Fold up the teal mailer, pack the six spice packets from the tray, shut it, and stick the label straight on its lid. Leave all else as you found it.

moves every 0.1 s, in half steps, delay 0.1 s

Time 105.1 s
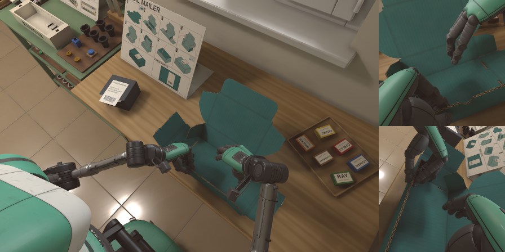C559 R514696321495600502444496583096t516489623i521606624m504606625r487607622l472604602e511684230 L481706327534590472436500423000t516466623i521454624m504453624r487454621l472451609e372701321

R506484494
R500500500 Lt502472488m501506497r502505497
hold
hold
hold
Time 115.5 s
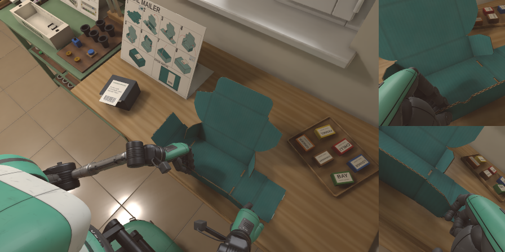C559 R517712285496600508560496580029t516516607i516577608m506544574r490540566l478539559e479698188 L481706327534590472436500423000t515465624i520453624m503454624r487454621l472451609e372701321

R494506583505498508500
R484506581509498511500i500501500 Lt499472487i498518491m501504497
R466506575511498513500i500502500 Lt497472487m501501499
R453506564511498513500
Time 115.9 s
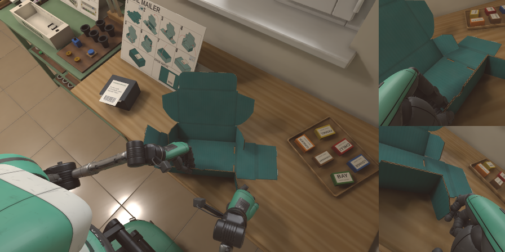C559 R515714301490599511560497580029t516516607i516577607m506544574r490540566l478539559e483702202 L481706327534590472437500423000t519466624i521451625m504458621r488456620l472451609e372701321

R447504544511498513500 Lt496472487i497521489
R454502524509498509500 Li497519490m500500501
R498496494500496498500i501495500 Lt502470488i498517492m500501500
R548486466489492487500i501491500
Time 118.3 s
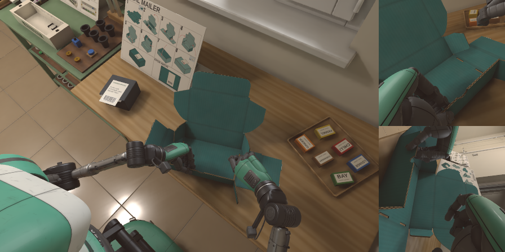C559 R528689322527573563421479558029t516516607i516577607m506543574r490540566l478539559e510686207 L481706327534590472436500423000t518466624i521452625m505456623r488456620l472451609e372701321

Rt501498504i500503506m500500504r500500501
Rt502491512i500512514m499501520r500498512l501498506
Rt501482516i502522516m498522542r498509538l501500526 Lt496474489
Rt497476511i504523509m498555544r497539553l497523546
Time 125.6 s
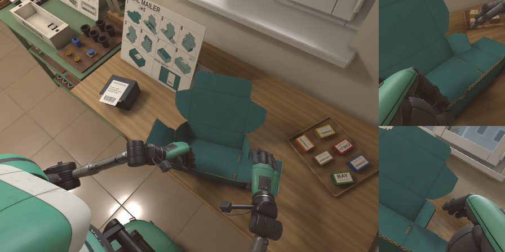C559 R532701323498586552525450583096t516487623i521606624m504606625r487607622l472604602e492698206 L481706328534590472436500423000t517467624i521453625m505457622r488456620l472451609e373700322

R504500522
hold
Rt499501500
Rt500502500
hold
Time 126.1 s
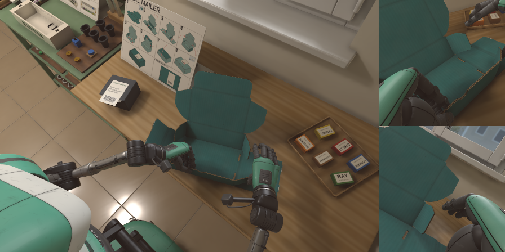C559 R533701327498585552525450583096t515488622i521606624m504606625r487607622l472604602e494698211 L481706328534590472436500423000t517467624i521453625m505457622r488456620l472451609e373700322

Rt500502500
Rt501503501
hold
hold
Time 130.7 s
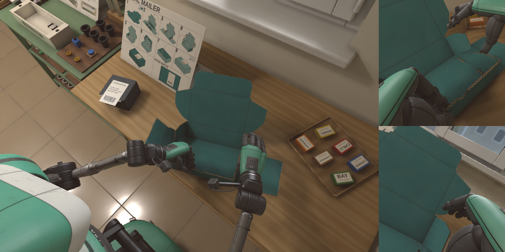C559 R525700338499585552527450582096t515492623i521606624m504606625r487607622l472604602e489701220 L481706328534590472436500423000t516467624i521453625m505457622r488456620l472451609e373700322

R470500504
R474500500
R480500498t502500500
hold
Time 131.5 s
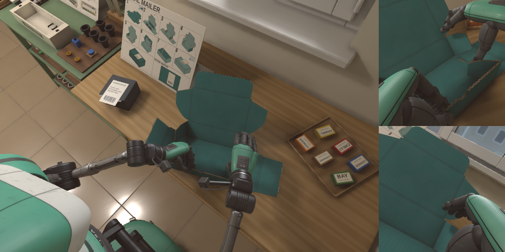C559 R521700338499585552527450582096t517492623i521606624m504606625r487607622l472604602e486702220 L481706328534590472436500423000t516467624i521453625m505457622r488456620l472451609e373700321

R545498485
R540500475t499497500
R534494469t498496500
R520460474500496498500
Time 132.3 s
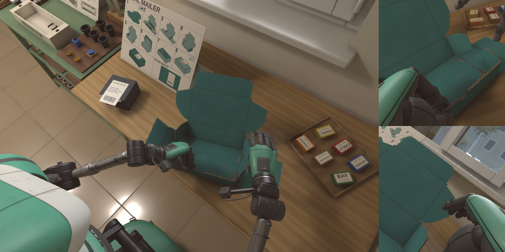C559 R531688332503584554505446584096t515488623i521606624m504606625r487607622l472604602e499696216 L481706328534590472436500423000t516467624i521453625m505457622r488456620l472451609e373700322

R491500517507426439500e546466521
R491502519509424439500
R489500519509424439500
R489502519509424439500
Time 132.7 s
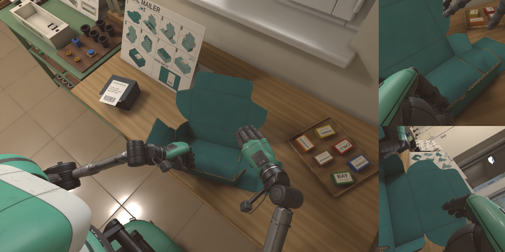C559 R529688336508578561439455566096t515488623i521606624m504606625r487607622l472604602e509688220 L481706328534590472436500423000t516467624i521453625m505457622r488456620l472451609e373701322

R489502517508428443500
R493500511505456465500
R498500504501484488500
Lt495473489m500502499
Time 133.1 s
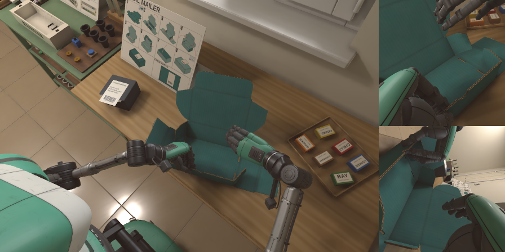C559 R527688339507573568408479532096t515488623i521606624m504606625r487607622l472604602e514681230 L481706328534590472436500423000t516467624i521453625m505457622r488456620l472451609e373701322

hold
R500502502t500504501i500497501m500497500r500497500l500498501
R500510504500502500500t500506501i500495501m500495500r500495500l500497502
R500520506t500507501m500495500
R503524508t500506501i500494500m500495500r500496500
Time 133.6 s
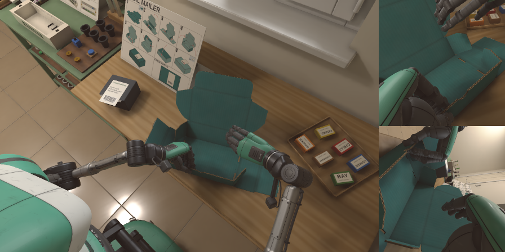C559 R528689340507573568407479532096t515491624i521603625m504604625r487604622l472602603e514681231 L481706328534590472436500423000t516467624i521453625m505457622r488456620l472451609e373701322

R503524510500502500500i500495500m500495500r500496500l500497502
R503524508i500495500m500495500r500496500l501497502
R500524504i500495500m500495500r500496500l501497502
R500524502i500495500m500495500r500496500l500497502
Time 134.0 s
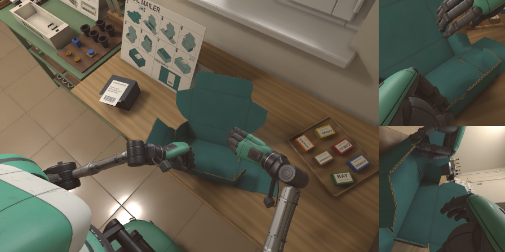C559 R528694341508573568408479533085t515496625i521596625m504597625r487599622l472599605e513682232 L481706328534590472436500423000t516467624i521453625m505457622r488456620l472451609e373701322

R500526502t500497499i500495500m500495500r500496500l500496502
R500526500t500494498i500495500m500495500r500496500
R500526500t500495499i500495500m500495500r500496500l500495502
R502526500i500495500m500495500r500496500l500496502
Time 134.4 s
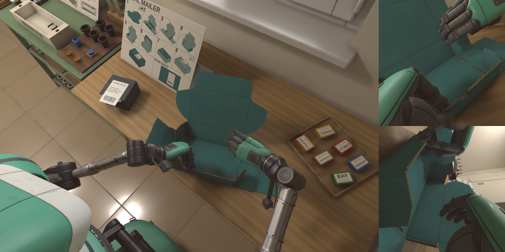C559 R528700342508573568408479533080t515495624i521590625m504591625r487594622l472594607e511684232 L481706328534590472436500423000t516467624i521453625m505457622r488456620l472451609e373701322

R500526500i500495500m500495500r500496500l500496501
R500524500i500495500m500495500r500496500l500495501
R500524500i500495500m500495500r500495500l500497500
R500516500i500495500m500495500r500495500l500500499
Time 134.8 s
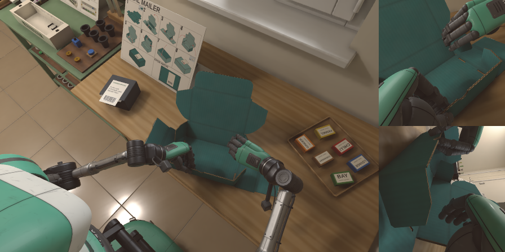C559 R528705342508573568408479533077t515492624i521583625m504585625r488589622l473586610e510685232 L481706328534590472436500423000t516467624i521453625m505457622r488456620l472451609e373701322

Ri500495500m500495500r500495500l499502499
Ri500495500m500495500r500495500l499503498
Ri500495500m500495500r500495500l499503498
Ri500495500m500495500r500495500l499507498 Li497522488
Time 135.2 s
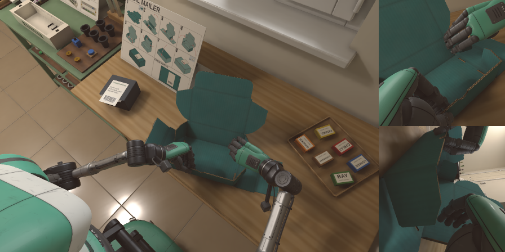C559 R528707341508573568408479533071t515492624i521577625m504579625r488583622l473582611e510686231 L481706328534590472436500423000t516467624i521453625m505457622r488456620l472451609e373701322

Ri500495500m500495500r500495500l499508498
Ri500495500m500495500r500495500
Ri500495500m500495500r500495500
Ri500495500m500495500r500495500
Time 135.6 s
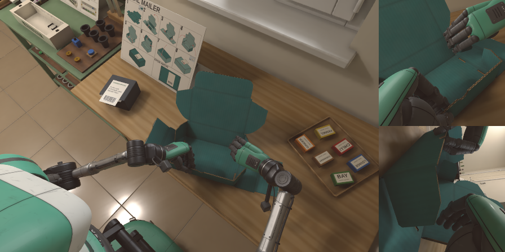C559 R528707341508573568408479533065t515492624i521571625m504572625r488577622l473589609e510686231 L481706328534590472436500423000t516467624i521453625m505457622r488456620l472451609e373701322

Ri500495500m500495500r500494500
Ri500495500m500495500r500494500
Ri500495500m500495500r500494500
Ri500495500m500495500r500494500
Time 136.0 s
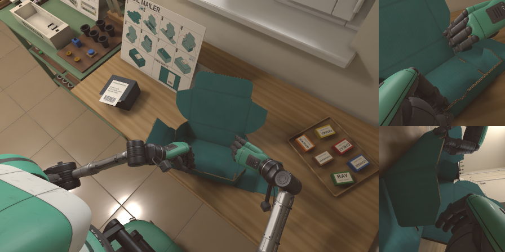C559 R528707341508573568408479533058t515492624i521565625m504566625r488570622l472590609e510686231 L481706328534590472436500423000t516467624i521453625m505457622r488456620l472451609e373701322

Ri500495500m500495500r500494500
Ri500495500m500495500r500494500
Ri500495500m500495500r500494500
Ri500495500m500495500r500494500
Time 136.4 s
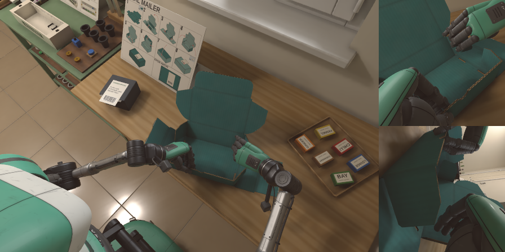C559 R528707341508573568408479533052t515492624i521559626m504560625r488562622l472590609e510686231 L481706328534590472436500423000t516467624i521453625m505457622r488456620l472451609e373701322

Ri500494500m500495500r500494500
Ri500495500m500495500r500494500
Rm500495500r500494500
Rt500509502i500496498m500499499
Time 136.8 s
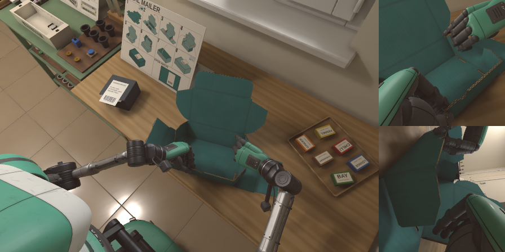C559 R528707341508573568408479533046t515492624i521552626m504554625r488555622l472590609e510686231 L481706328534590472436500423000t516467624i521453625m505457622r488456620l472451609e373701322

Rt500504501i500499500m500498500l500498500
Rt500505500l500496500
Rl500495500
Rt500502499l500495500
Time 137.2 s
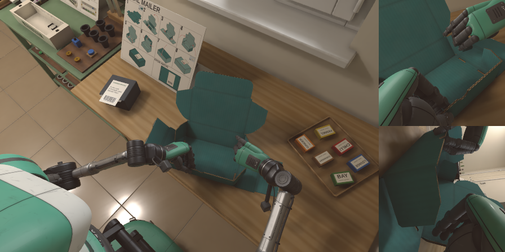C559 R528707341508573568408479533039t515497625i521551626m504551625r488551622l472587609e510686231 L481706328534590472436500423000t516467624i521453625m505457622r488456620l472451609e373701322

Rt500503500l500495500
Rt500505500l500495500
Rt500506500l500495500
Rl500495500
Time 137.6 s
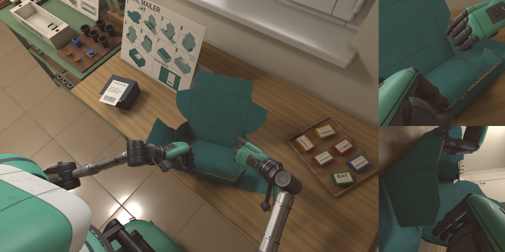C559 R528707341508573568408479533033t515502625i521550626m504550625r488551622l472580609e510686231 L481706328534590472436500423000t516467624i521453625m505457622r488456620l472451609e373701322

R498500498t500507500l500495500
R494502494t499510500l500495500
R493504492t499512500l500495500
R491506493t500512500l500495500
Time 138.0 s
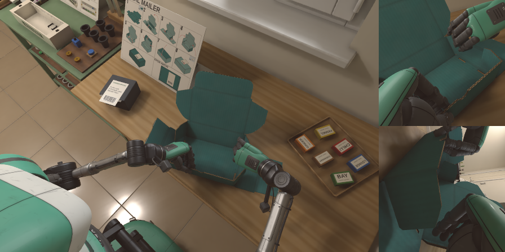C559 R527707341508573568408479533024t515511625i521550626m504550625r488551622l472574609e509686231 L481706328534590472436500423000t516467624i521453625m505457622r488456620l472451609e373701322

R491508491t500511500l501495500
R491508491t500510500l501495500
R491508493t500509500l500495500
R490508495t500509500l500495500
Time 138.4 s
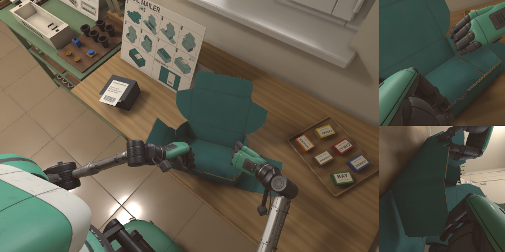C559 R525709339508573568408480533011t515524625i521550626m504550625r488551622l473568609e509687228 L481706328534590472436500423000t516467624i521453625m505457622r488456620l472451609e373701322

R492508497t500508500l500495500
R494508496t500508500l500495500
R494508496t501508498i500495498m500498499r500498499l500492500
R496506498t502517494i499490496m500496498r500497498l500488500
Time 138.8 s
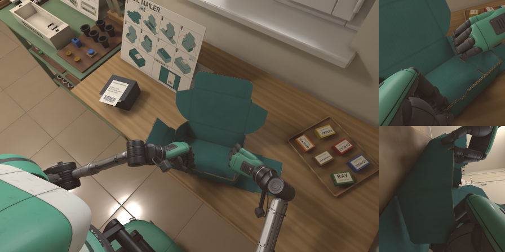C559 R524711338508573568408480533003t514532625i521550626m504550625r488552622l472561609e508688227 L481706328534590472436500423000t516467624i521453625m505457622r488456620l472451609e373701322

R498506500t504524490i498486494m500493496r501495498l500489500
R498504500t504524490l501493499
Rt504525490i498491495m501492497l503496499
Ri497494497m501493497l503495498
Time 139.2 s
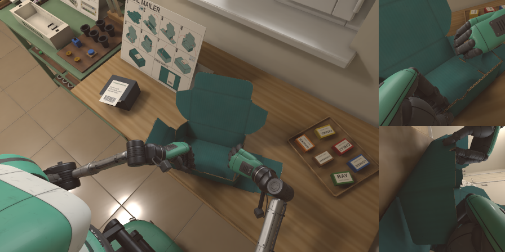C559 R523711338508573568407480532000t513534624i523541622m504549624r488551622l470554610e507689226 L481706328534590472436500423000t516467624i521453625m505457622r488456620l472451609e373701322

Rt504520493m500494498r500496498l502496499
Rt502508498i501497499m499498499r500499499l501498500
Rt501500500i504498500m500501500r500501500l500501500
Rt501499500i504499500m500502499r500502500l500502500
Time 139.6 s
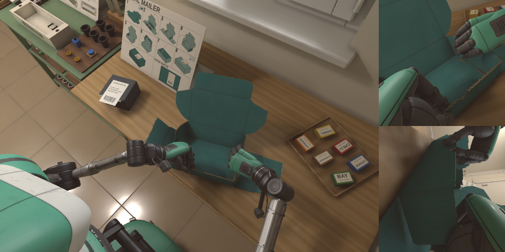C559 R523711338508573568407480532000t512533624i521542623m503548625r487551622l470554611e508689226 L481706328534590472436500423000t516467624i521453625m505457622r488456620l472451609e373701322

Rt501499499i501501500m500503499r500502500l500503500
Rt501499500i501503501m500503500r500503500
Rt501496500i503509502m500508501r500508500l501507499
Rt502490501i502520503m500514501r501508499l501510499
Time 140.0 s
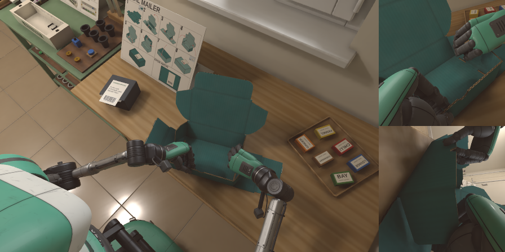C559 R523712338508573568408480533001t513531624i523543623m504552625r487554622l470557611e507689226 L481706328534590472436500423000t516467624i521453625m505457622r488456620l472451609e373701322

Rt503488500i501518502m500513500r500512500l501512499
Rt502492500i498515501m500509500l501507499
Rt501498500i498508500l501504499
Rt500503500i497505500l501501500
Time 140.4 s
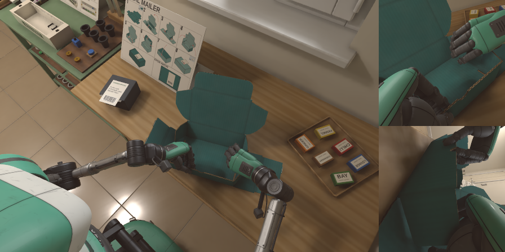C559 R523711338508573568408480533030t515520624i524563625m504566625r488567622l472569609e507689226 L481706328534590472436500423000t516467624i521453625m505457622r488456620l472451609e373701322

hold
Rt499503500
Rt499503500
hold
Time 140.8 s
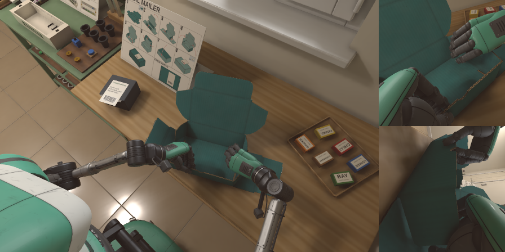C559 R523711338508573568408479533029t515523624i521567625m504567625r487567622l472569609e507689226 L481706328534590472436500423000t516467624i521453625m505457622r488456620l472451609e373701322

hold
R504492506500502502500
R509484511
R513482515
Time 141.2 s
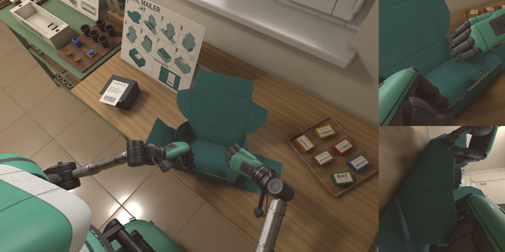C559 R524710339508573568408479533027t515525624i521567625m504567625r487567622l472569609e507689227 L481706328534590472436500423000t516467624i521453625m505457622r488456620l472451609e373701322

R513484515502502502500
R509488509
R502494502500500500500t499500500
hold
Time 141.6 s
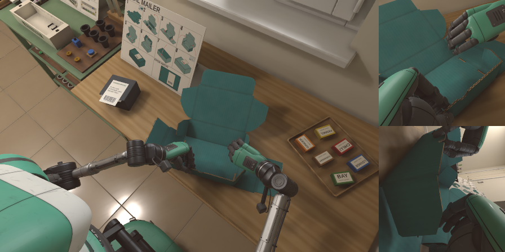C559 R526707341508572569409477534027t515525624i521567625m504567625r487567622l472569609e508687230 L481706328534590472436500423000t516467624i521453625m505457622r488456620l472451609e373701322

R500500500t500499500
hold
hold
Rt500503500i500498500m500498500r500497500l500498500
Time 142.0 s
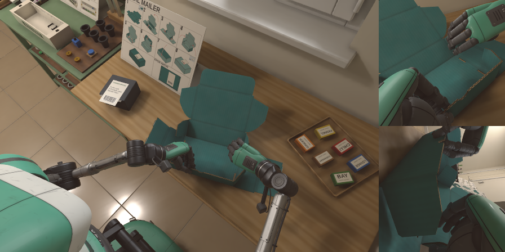C559 R526707341508573568408478534028t515524624i521567625m504567625r487567622l472569609e508687230 L481706328534590472436500423000t516467624i521453625m505457622r488456620l472451609e373701322

Rt500506500i500496500m500495500r500494500l500495500 Lt496473489i497523487
Ri500496500l500495500
Rt500506500i500496500m500495500r500494500l500494500
Rt500505500i500496500m500495500r500494500l500494500
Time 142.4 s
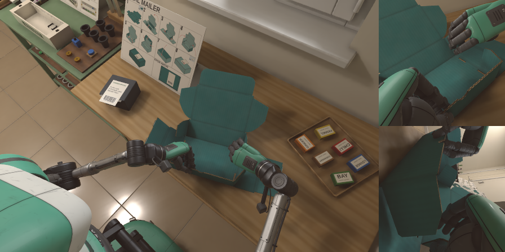C559 R526707341508573568408478534019t515528625i521563625m504562625r487562622l472565609e508687230 L481706328534590472436500423000t516467624i521453624m505457622r488456620l472451609e373701322

Rt500505500i500495500m500495500r500494500l500494500
Rt500505500i500495500m500495500r500494499l500494500
Rt500506500i500495500m500495500r500494499l500494500
Rt500504500i500495500m500495500l500495500
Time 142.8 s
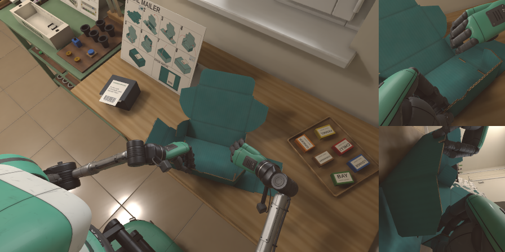C559 R526707341508573568408478534008t515533625i521557625m504556625r487555622l472557610e508687230 L481706328534590472436500423000t516467624i521453624m505457622r488456620l472451609e373701322

Rt500501499i500495500m500495500r501500500l501499500
Rt500505499i500497500m500499500r500499500l501498499
Rt501517494i499495497m501498498r500498499l501497499
Rt503529488i499490494m501495496r500497499l501498499
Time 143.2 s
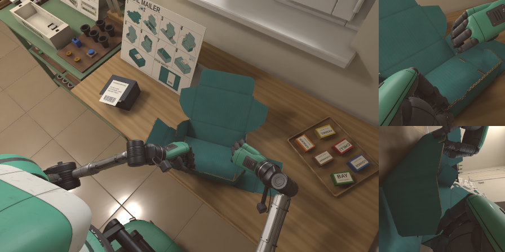C559 R526707341508573568408478534003t515533625i521552625m504552625r488553622l472555610e509687230 L481706328534590472436500423000t516467624i521453624m505457622r488456620l472451609e373701322

Rt505538481i499486492m501492495r501495498l501497499
Rt505536482
Rt505535483i497490495r501494497
Ri495496498r501493497l502495498
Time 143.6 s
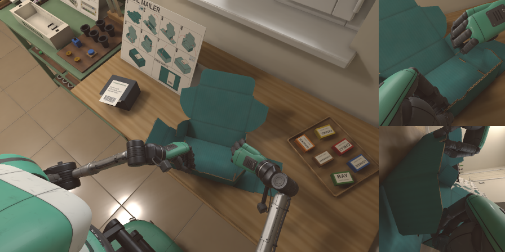C559 R526708341508573568408479533000t514537624i524544621m504552624r487554622l471557610e509687230 L481706328534590472436500423000t516467624i521453624m505457622r488456620l472451609e373701322

Rl504494498
Rt509533484i500493497
Ri500491496
hold
hold
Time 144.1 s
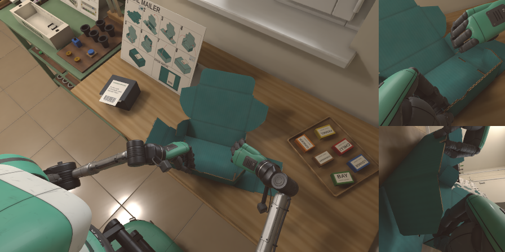C559 R526708341508573568408479533000t512538624i521547622m504552624r487554622l471557610e509687230 L481706328534590472436500423000t516467624i521453624m505457622r488456620l472451609e373701322

hold
Rt510534483i499492496l504495498
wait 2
Rt506520493i500495498m500496498r501496498l502497499
Rt500502500i500499500m500499500r500499500l499500500
Rt500499500i500501500m500501500r500501500l500501500
Rt500499500i500502500m500502500r500502500l500502500
Rt501499499i500503500m500503500r500503500l500502500
Rt501499499i500503500m500503500r500503500l500503500
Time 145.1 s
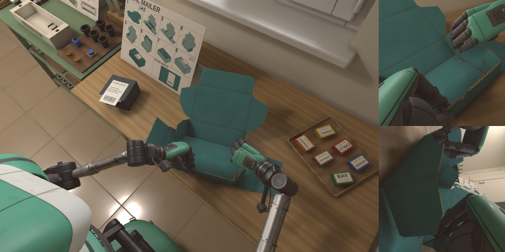C559 R526707341508573568408478533001t512534625i521549623m504553624r487555622l471558610e509687230 L481706328534590472436500423000t516467624i521453624m505457622r488456620l472451609e373701322

Rt501494499i500510501m500509500r500509500l500508500
Rt502488500i500517502m500514501r501508499l501512500
Rt502489500i500517502m500515501r500512499l501511500
Ri500512501r500509500l501508499
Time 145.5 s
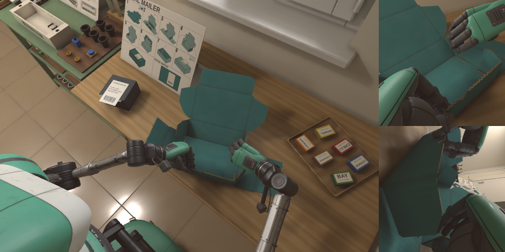C559 R526707341507573568408478534016t513529624i521559624m504562625r488563622l471566610e508687230 L481706328534590472436500423000t516467624i521453624m505457622r488456620l472451609e373701322

hold
hold
Rr500501500
hold
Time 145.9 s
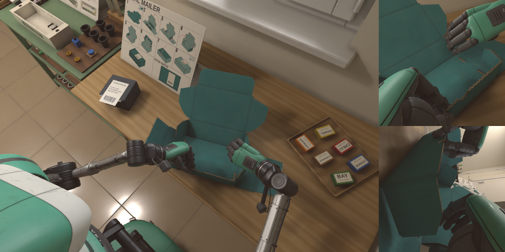C559 R526707341508573568408478534034t514522624i521570625m504571625r488572622l472574609e508687230 L481706328534590472436500423000t516467624i521453624m505457622r488456620l472451609e373701322

hold
Rt501500501
hold
Ri500501500
R502500500
R506500498
